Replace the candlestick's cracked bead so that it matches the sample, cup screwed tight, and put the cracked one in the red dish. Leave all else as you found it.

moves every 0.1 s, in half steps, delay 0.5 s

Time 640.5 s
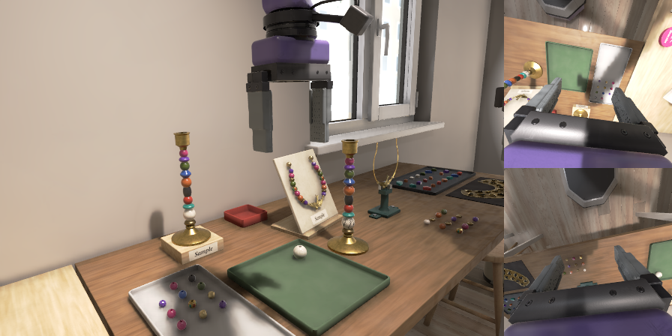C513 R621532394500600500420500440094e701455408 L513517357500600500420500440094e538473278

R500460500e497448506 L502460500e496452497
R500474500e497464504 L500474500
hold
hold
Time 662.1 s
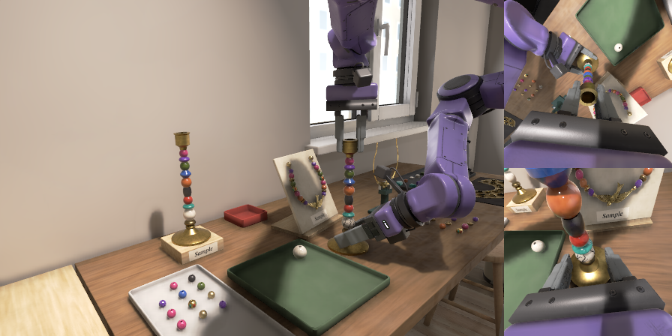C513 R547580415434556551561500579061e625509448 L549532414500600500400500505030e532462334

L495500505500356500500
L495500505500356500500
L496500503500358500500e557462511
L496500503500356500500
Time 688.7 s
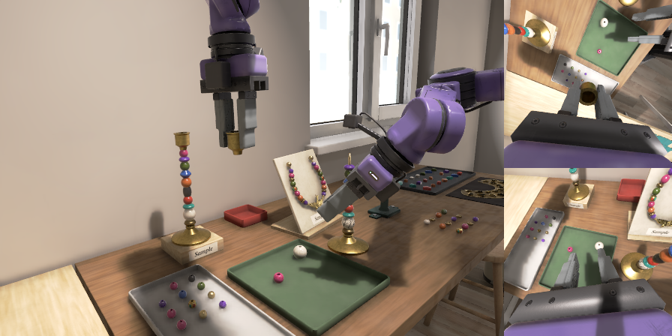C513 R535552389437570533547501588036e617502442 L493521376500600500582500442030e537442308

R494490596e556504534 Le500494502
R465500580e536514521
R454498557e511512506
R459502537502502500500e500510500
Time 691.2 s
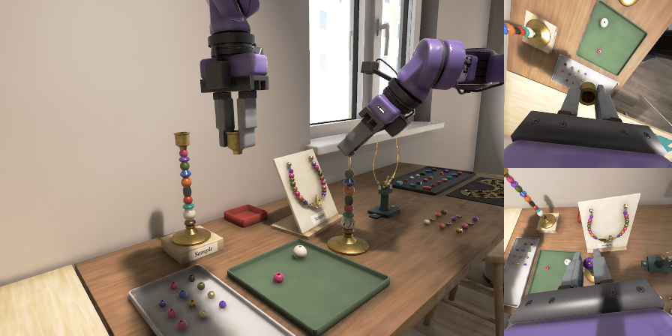C513 R547530416444571543561500579021e633492454 L493521376500600500582500442030e537442309

R439590427500480502500e450554453
R446604434500480502500e457562456
R451612439500480502500e467564459
R453614441500480502500e471560460
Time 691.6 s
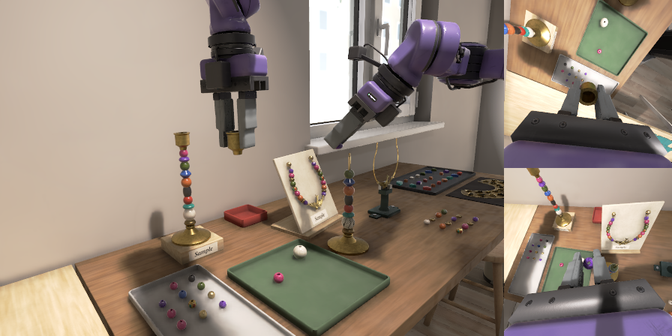C513 R536527403441571538554499584021e624489448 L493521376500600500582500442030e538442309

R453614443498480502500e473560456
R457618446500482500500e474558452
R464620455500484500500e480558455
R472622464500488500500e485556458
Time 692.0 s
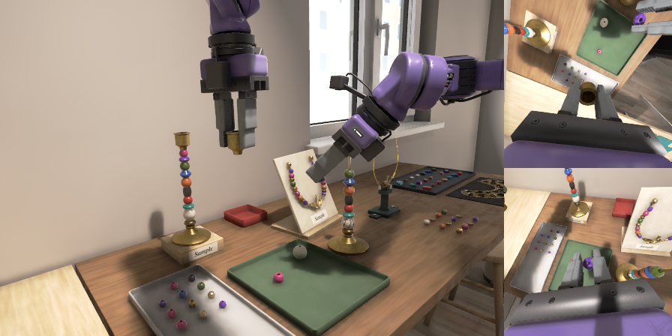C513 R524543390437571531544499590021e613500437 L493521376500600500582500442030e538443309

R485612478e494554467
R493594489
R501568496
R502544498
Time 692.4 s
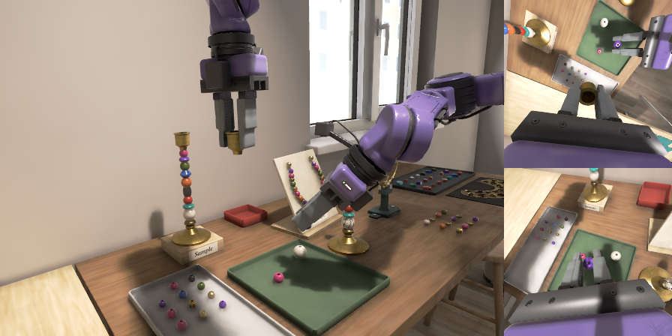C513 R516562381434571525534499594021e608509430 L493521376500600500582500442030e537442309

R502522500500498500500
hold
hold
hold
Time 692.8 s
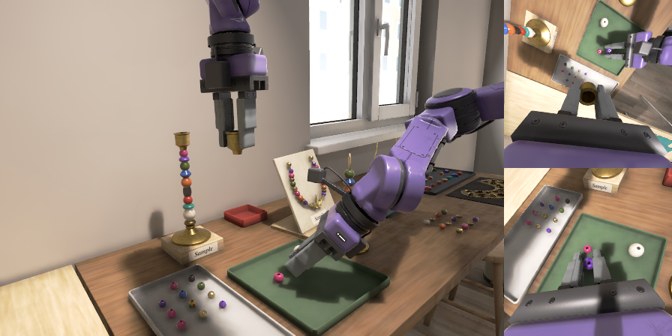C513 R514578378433571522532500595021e607517424 L493521376500600500582500442030e537442309

R500500500500500500513
hold
R500500500
hold
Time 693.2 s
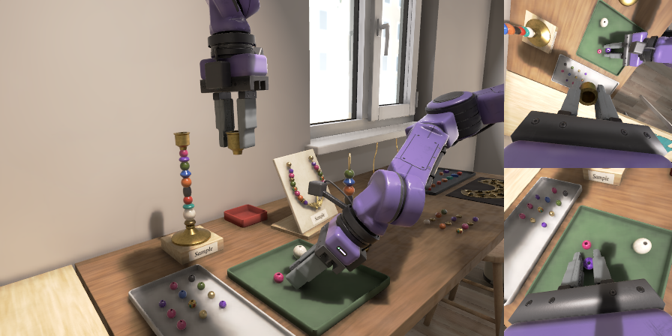C513 R514581378433571522531500595021e607518424 L493521376500600500582500442030e537442309

R502496500
R502472500
R508446503500502500500e504482517
R531420512500506500500e513472536
R557410526500512500500e524468551
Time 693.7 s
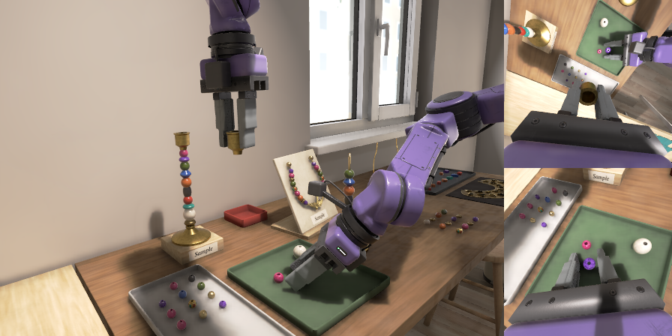C513 R514581378433571522531500595034e607518424 L493521376500600500582500442030e537442309

R584410535500518500500e534464563
R599414543500520500500e540466564
R607420546500522500500e544466562
R609424546500522500500e545462558
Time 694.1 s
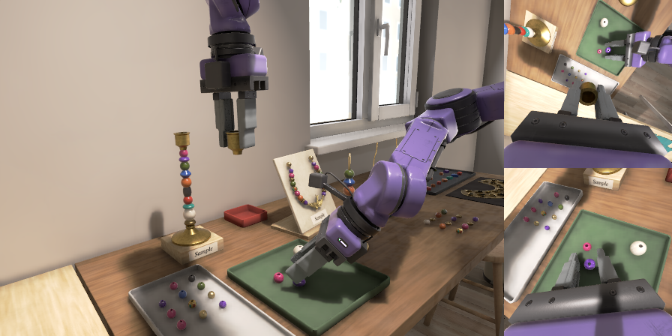C513 R515576379433571522531500595034e607516425 L493521376500600500582500442030e537442309

R609424546502524500500e544462552
R609426548502524500500e546456550
R603434562502524498500e556456554
R590446580500524498500e567458555
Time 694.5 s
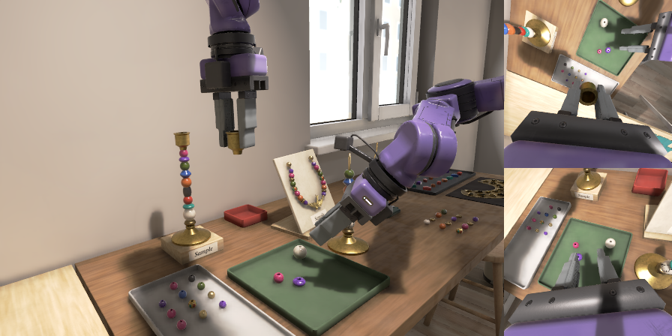C513 R528562384435571528540500592034e612511434 L493521376500600500582500442030e537442309

R554466598500522498500e572474552
R515482605500518500500e567494541
R478496592e547506526
R459500569e523506511
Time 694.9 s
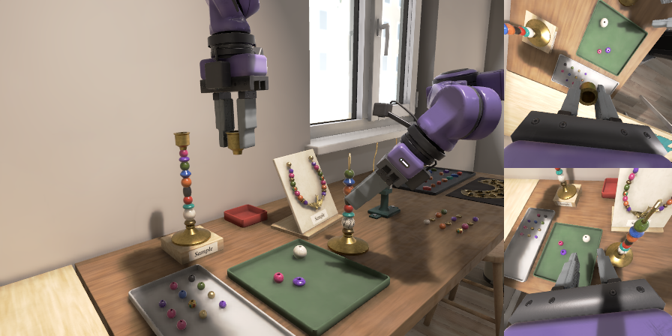C513 R548548393439570537552500585034e622503446 L493521376500600500582500442030e538443308

R456502547e504506501
R464498532500502500500e500502500
R478498517e496500497
Re500504500
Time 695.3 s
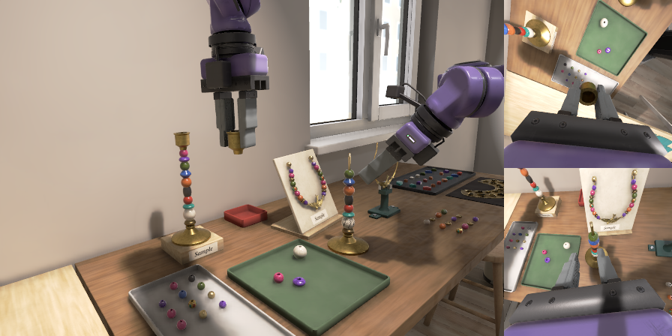C513 R554543407443571542560500580034e631500453 L493521376500600500582500442030e538443308

hold
hold
hold
R500500500502500500481
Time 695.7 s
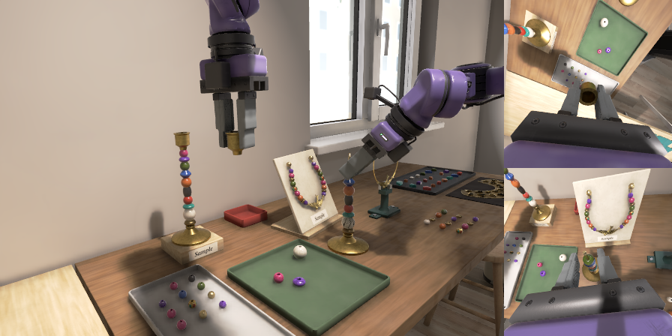C513 R548544415444571543561500579034e634501454 L493521376500600500582500442030e537442309

hold
hold
hold
R500496500
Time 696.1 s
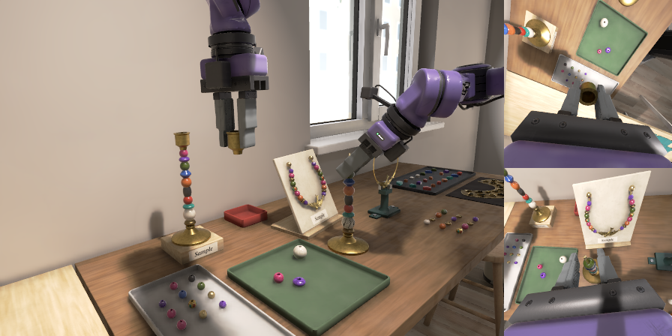C513 R547544416444571543562500579034e634501454 L493521376500600500582500442030e537442309

R500478500
R500452500
R500420500e500458502 Le502500500
R497400494500498500500e496446497
R480410465498492500500e470456480
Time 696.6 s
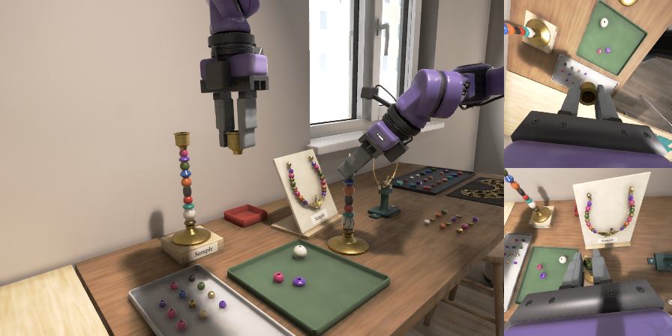C513 R547544416444570544562500579020e634501454 L493521376500600500582500442030e537442309

R459436430500486500500e444468464
R441482399500480500500e424490450
R432520386500478500500e417514441
R437562393500478500500e427538444
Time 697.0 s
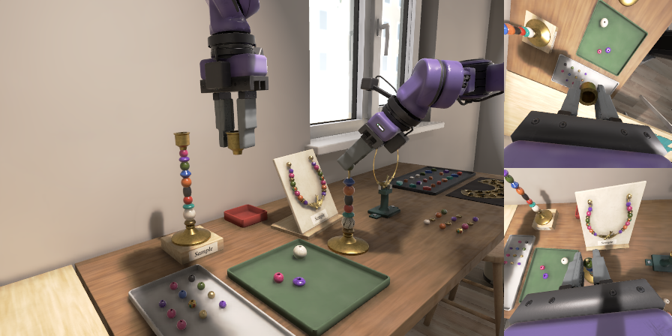C513 R547535416444570544562500579020e634495454 L493521376500600500582500442030e538442309

R446590404500478500500e442554450
R454612419500478502500e455564456
R459622426500478502500e465568459
R463628431498478502500e471572458
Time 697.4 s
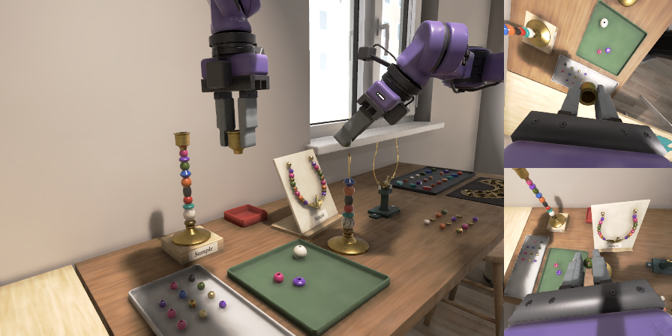C513 R540526405441571539555500583020e623492447 L493521376500600500582500442030e538442309

R464630433498478500500e475566458
R469634442500480500500e479566457
R474636452500484500500e483562457
R484628468500488502500e492556467
